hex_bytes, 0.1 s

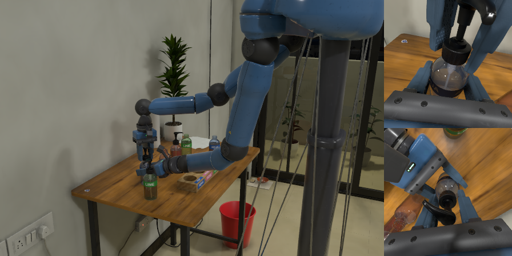R -201 620 1557, 0 100 0, -86 0 -51, 39. L -213 683 1563, -86 30 41, 43 0 90, 60. Base. Camera 1500, 0 30 95, 100 -1 0

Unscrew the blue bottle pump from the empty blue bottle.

7FE8017F77FF807A7795E80080080080080080077D800800800
